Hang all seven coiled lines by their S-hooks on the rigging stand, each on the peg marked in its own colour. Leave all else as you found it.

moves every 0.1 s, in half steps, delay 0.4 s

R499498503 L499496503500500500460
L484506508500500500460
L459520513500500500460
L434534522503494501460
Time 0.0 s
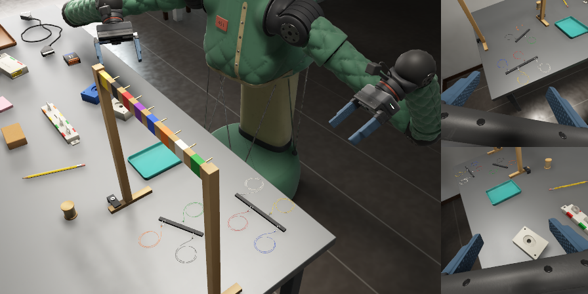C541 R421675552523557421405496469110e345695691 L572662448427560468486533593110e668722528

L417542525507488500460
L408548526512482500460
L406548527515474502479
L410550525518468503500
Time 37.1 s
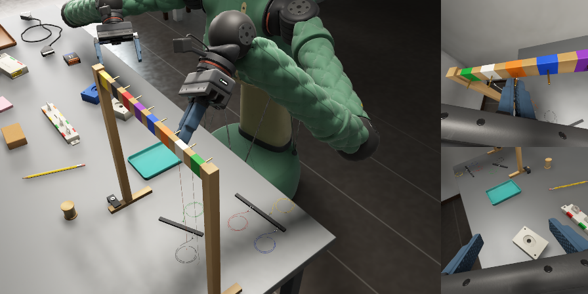C541 R421675552523558422405496469110e345695691 L483621394458556429451552570005e589679465

hold
hold
hold
hold
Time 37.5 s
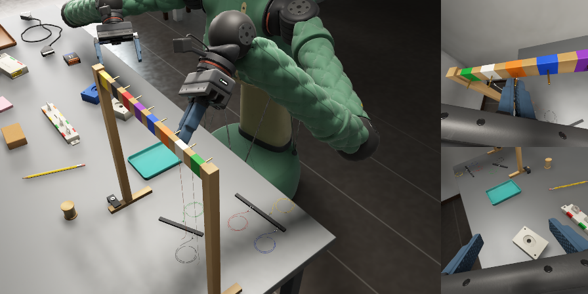C541 R421675552523558422405496469110e345695691 L483621394458556429451552570005e589679465

hold
hold
hold
hold
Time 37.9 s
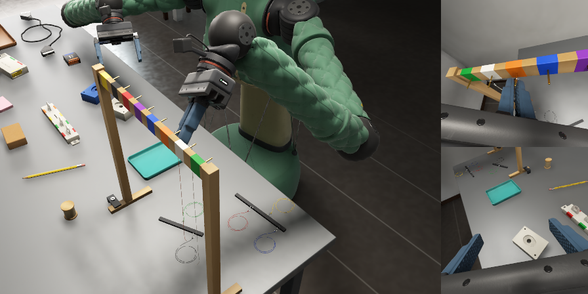C541 R421675552523558422405496469110e345695691 L483621394458556429451552570005e589679465

L501496502500500500513
hold
hold
hold
L510494513
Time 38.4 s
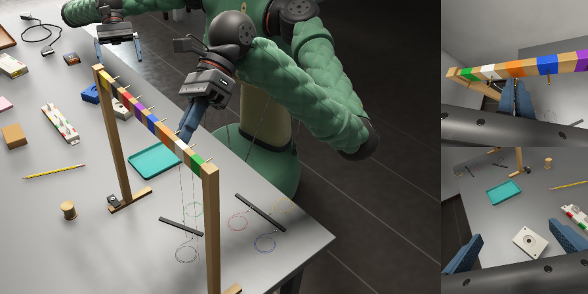C541 R421675552523558422405496469110e345695691 L483621394458556429451552570005e589679465

L531494528501500502500
L552504543505498504500
L566528554507496507500
L567552555511496510500e574546525
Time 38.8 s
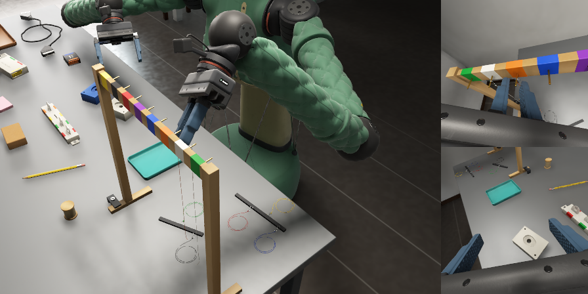C541 R421675552523558422405496469110e345695691 L484621394458556429451552570018e589679465

L562572551513496510500
L554582546513496510500
L553586545512496509500
L553584545512496509500
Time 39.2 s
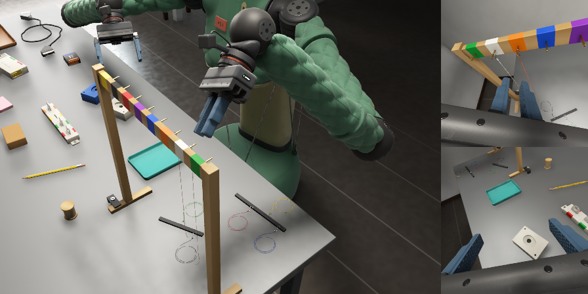C541 R421675552523557421405496469110e345695691 L495625403457557430448548571018e600681468

L552580546512496509500
L549576542512496509500
L545572538511496507500e579506548
L540564534510496505500e581488549
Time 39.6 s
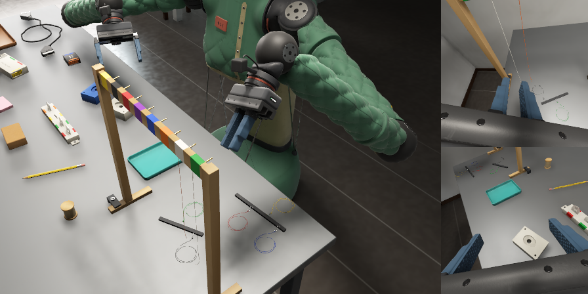C541 R421675552523558422405496469110e345695691 L506643412454560434443537573018e620690476

L536558532510496505500e590446551
L534548528508498505500e591410552
L532544530508498505500e585386554
L531544528508498505500e571374555
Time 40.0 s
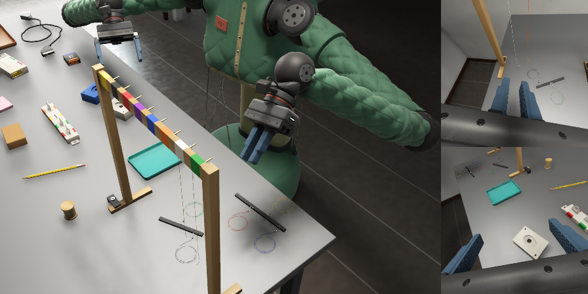C541 R421675552523558422405496469110e345695691 L516659420453562438438527574018e641692487

L530546526508498505500e555372551
L530550526508498505500e542386549
L533552527509496506500
L535566526510496505500
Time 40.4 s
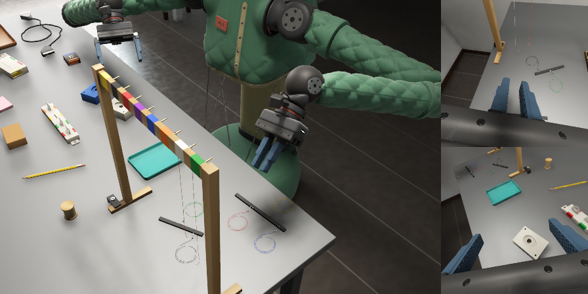C541 R421675552523558422405496469110e345695691 L523670426452564440436521574018e662672500

L536584527511496507500
R499498503 L528596523514496508500
L517596516513496506500
L505588504510496505500
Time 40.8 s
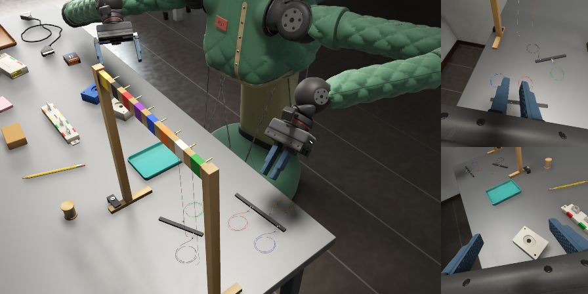C541 R421675552523558422405496469110e345695691 L529682431451565443433514573018e672645512

L498570497508496505500
L496540498
L498512501
L499496503500500500500
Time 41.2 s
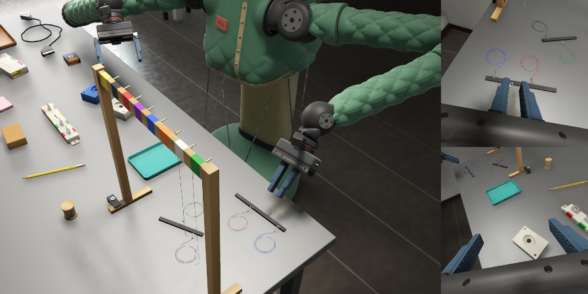C541 R421675552523558422405496469110e345695691 L535703434449568447430503572018e674637516

hold
L501496502500500500497
L495506496
L487516490
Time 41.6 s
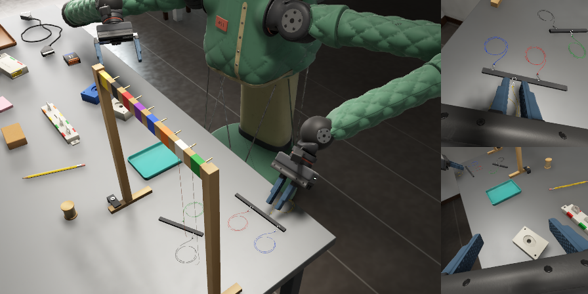C541 R421675552523558422405496469110e345695691 L534711434448568448429500571018e673642514

L485522491500502500497
L491518496
L498508501
R500496504
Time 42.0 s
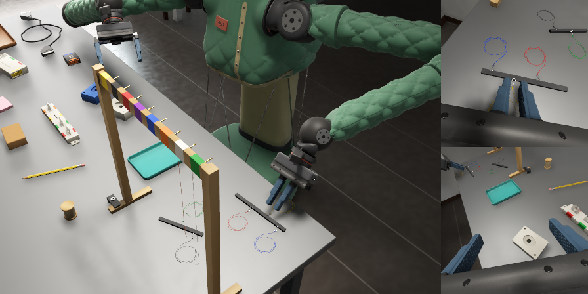C541 R421675552523558422405496469110e345695691 L533712433448568449429500571015e673643513

hold
L499498503
L499498503500500500503
hold
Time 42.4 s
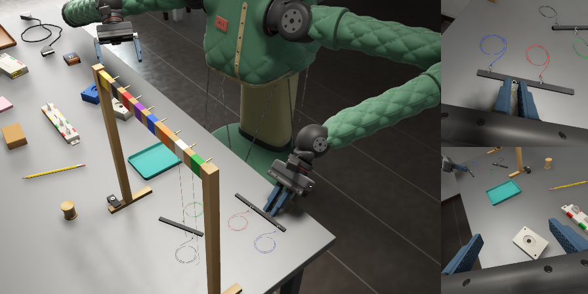C541 R421675552523558422405496469110e345695691 L532715431448568449430500571012e672648511

L501498502500500500497
L502496499
hold
L500496500
L500498500
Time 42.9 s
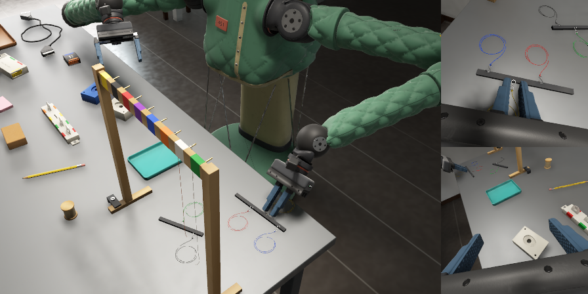C541 R421675552523558422405496469110e345695691 L531715432448568449430500571015e672648511

hold
L499498503
hold
hold
L499498503500500500497
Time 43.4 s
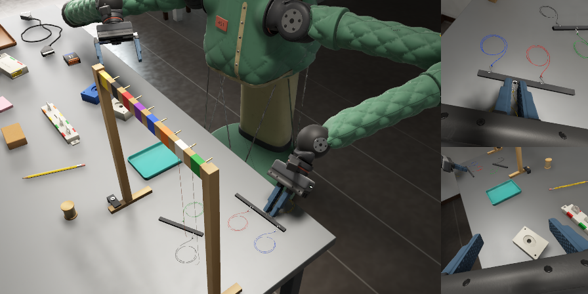C541 R421675552523558422405496469110e345695691 L532715431448568449430500571011e672648511

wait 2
L499498503500500500497
L499490503
L498462504498500501500
L495428503496500505500
L493398504493502507500
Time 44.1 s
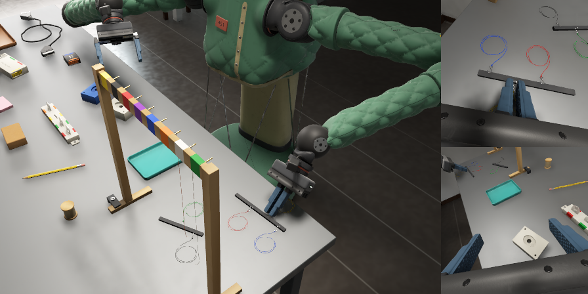C541 R421675552523558422405496469110e345695691 L532715431448568449430500571007e672648511

L493386504492504510507
L493382504492504510500
L493382504492502510500
L493380504490502511500
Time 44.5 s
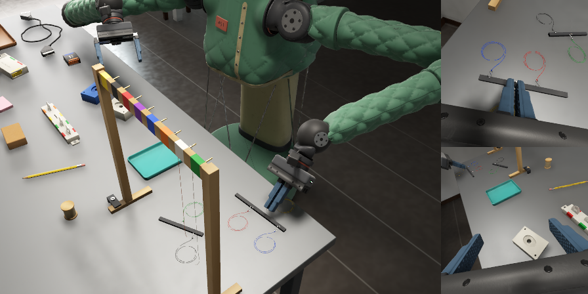C541 R421675552523558422405496469110e345695691 L531709431447567448430500571005e672645512

L493380504490502511500
L493378504492502510500e502494503
L490380504492502510500
L489384505490502511500
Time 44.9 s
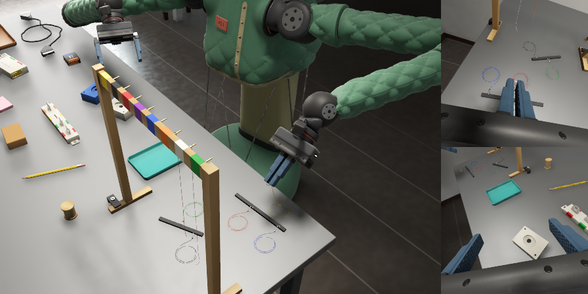C541 R421675552523558422405496469110e345695691 L530685432442560446431499573005e675638517

L485384507490502511500
L476386507492502510500
L470398509492502510500
L474428507493502507500
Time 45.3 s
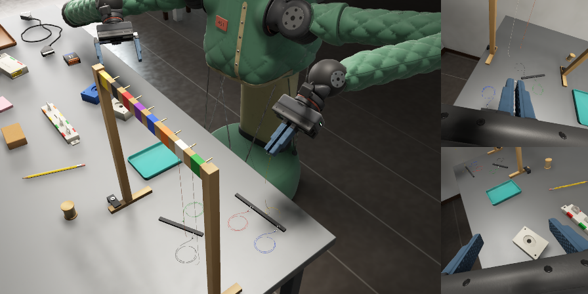C541 R421675552523558422405496469110e345695691 L528660432437553443433499574005e676635519

L481456507e437648417
L484468508498500504500e427640423
L482468509496500505500e427612435
L480466510e433580445
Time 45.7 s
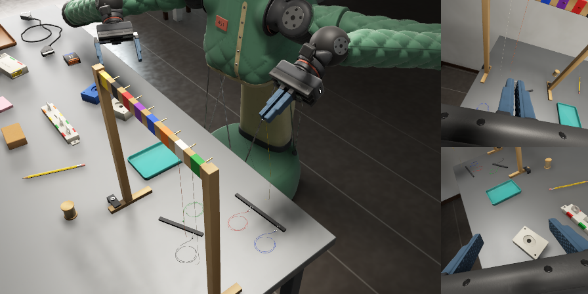C541 R421675552523558422405496469110e345695691 L523636433433545441434499575005e672645512

L477466509497500502500
L463462513496502505500
L444458516493502507500
L427456519493502507500
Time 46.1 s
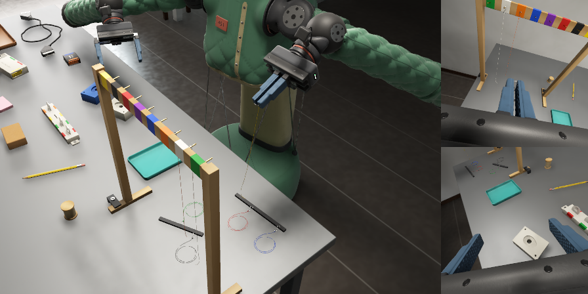C541 R421675552523558422405496469110e345695691 L519629434431541440434499575005e661669499

L409462523493502507500
L396470529492502510500
L388482531490502511500
L392492531490502511500
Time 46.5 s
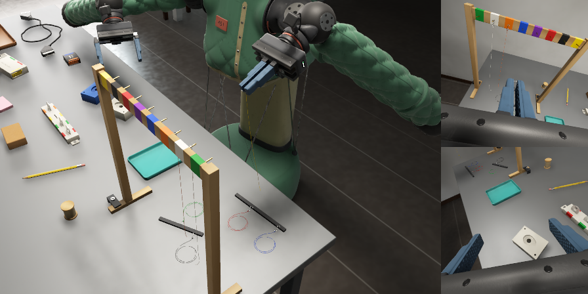C541 R421675552523558422405496469110e345695691 L511621436429537440435499576005e646680488

L393498528490502511500
L392498526492500510500
L393498524492500510500
L398498518492502510500
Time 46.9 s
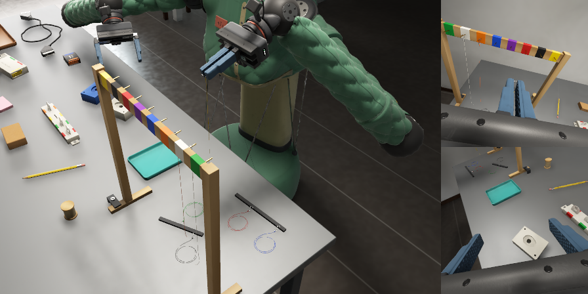C541 R421675552523558422405496469110e345695691 L490615440426529439436499577005e620687475

L417500502493502507500
L442500489494502506500
L473500491
L493500497
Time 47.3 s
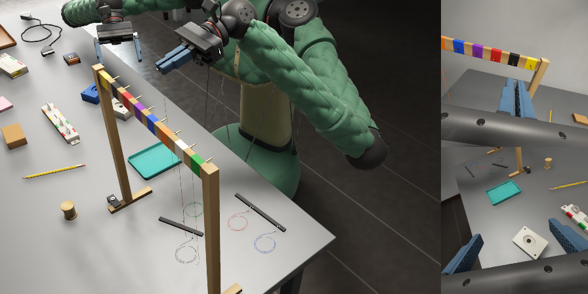C541 R421675552523558422405496469110e345695691 L466616445424520438437500577005e597692469

hold
hold
hold
L501496502
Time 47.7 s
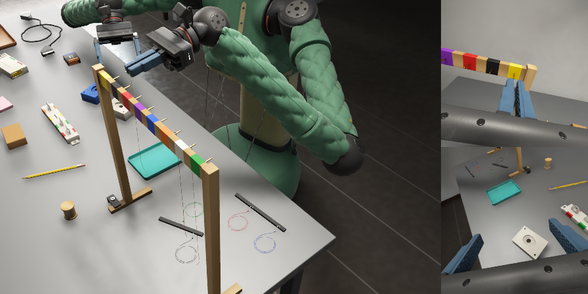C541 R421675552523558422405496469110e345695691 L453616444423515438438500578005e585695468

L503496501
L506498501
L506498501
hold
